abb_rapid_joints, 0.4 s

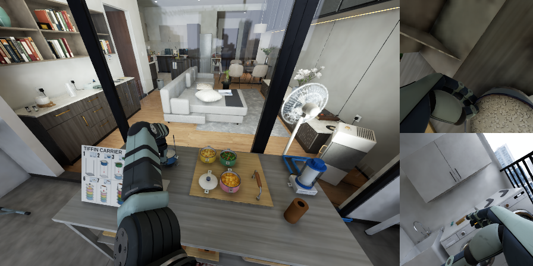R joints 33 134 77 122 -66 12 0, 301 -586 340, 98 20 -7, 21 -97 10, 81, tips 13 -10 103, 18 89 104, 3 90 105, -11 90 102. L joints 144 69 -27 59 37 -51 129, 256 705 72, 40 32 -86, 57 65 51, 1, tips 13 -31 104, 20 -45 105, 5 -44 105, -9 -36 47. Torso joints 748. Base. Head 56 34. Camera 101 75 699, 46 69 -56, 83 -56 0
T_ROB_R: MoveAbsJ [33.2,133.9,76.5,122.3,-65.8,12.4,-0.3], vmax, fine, tool0;
T_ROB_R: g_MoveTo 80.6;
T_ROB_R: Set_thumb [12.5,-10.4,103.3];
T_ROB_R: Set_index [17.8,89.0,104.3];
T_ROB_R: Set_middle [3.3,89.6,105.3];
T_ROB_R: Set_ring [-10.6,89.9,102.2];
T_ROB_L: MoveAbsJ [144.0,69.4,-27.2,59.1,36.7,-51.3,129.0], vmax, fine, tool0;
T_ROB_L: g_MoveTo 1.3;
T_ROB_L: Set_thumb [12.7,-30.5,103.8];
T_ROB_L: Set_index [20.1,-44.8,104.7];
T_ROB_L: Set_middle [5.4,-44.1,104.9];
T_ROB_L: Set_ring [-8.7,-35.8,47.3];
Set_torso [747.7];
Set_base [0.0,0.0,0.0];
Set_head [56.2,34.2];

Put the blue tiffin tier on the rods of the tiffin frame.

T_ROB_L: MoveAbsJ [138.0,71.3,-22.6,57.9,33.9,-49.7,130.5], vmax, fine, tool0;
T_ROB_L: g_MoveTo 0.3;
T_ROB_L: Set_thumb [12.3,-41.5,99.7];
T_ROB_L: Set_index [19.1,-42.1,104.0];
T_ROB_L: Set_middle [4.9,-37.2,101.3];
T_ROB_L: Set_ring [-8.7,-35.4,48.1];
Set_base [0.1,-0.1,0.0];
